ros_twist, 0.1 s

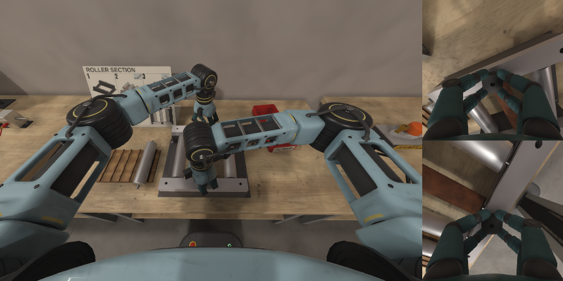R 307 25 123, -1 1 -100, -88 -48 0, 6, tips 20 -11 127, 19 11 128, -19 14 129, -19 -16 130. L 564 24 125, 0 1 -100, -42 -91 0, 12, tips 19 14 128, 19 -14 129, -19 -15 129, -19 15 129. Base. Head 0 53. Camera 130 -1 584, 60 0 -80, 0 -100 0

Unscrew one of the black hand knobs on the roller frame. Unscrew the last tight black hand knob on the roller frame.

right_twist: {linear: {x: 0.003, y: 0.004, z: 0.000}, angular: {x: 0.00, y: -0.01, z: 2.14}}
right_gripper: {position: 0.001}
right_thumb: {thumb_x: 0.000, thumb_y: 0.000, thumb_z: 0.000}
right_index: {index_x: 0.000, index_y: 0.000, index_z: 0.000}
right_middle: {middle_x: 0.000, middle_y: 0.000, middle_z: 0.000}
right_ring: {ring_x: 0.000, ring_y: 0.000, ring_z: 0.000}
left_twist: {linear: {x: 0.000, y: 0.000, z: 0.000}, angular: {x: 0.01, y: 0.01, z: 2.07}}
left_gripper: {position: 0.000}
left_thumb: {thumb_x: 0.004, thumb_y: -0.011, thumb_z: -0.006}
left_index: {index_x: 0.000, index_y: 0.011, index_z: -0.001}
left_middle: {middle_x: 0.000, middle_y: 0.017, middle_z: -0.011}
left_ring: {ring_x: 0.000, ring_y: -0.011, ring_z: -0.006}
cmd_vel: {linear: {x: 0.000, y: 0.000}, angular: {z: 0.00}}
head: {pan: 0.00, tilt: 0.00}
